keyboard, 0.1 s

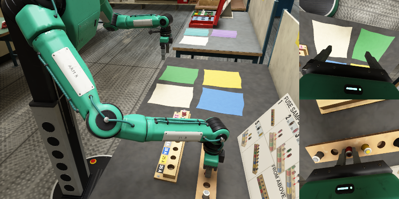R 207 714 588, -1 100 1, 27 -1 96, 21. L 85 533 1358, 1 100 0, 27 0 96, 110. Base. Camera 1555, -1 54 84, 100 3 0

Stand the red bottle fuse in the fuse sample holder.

R> r8 w1 x5
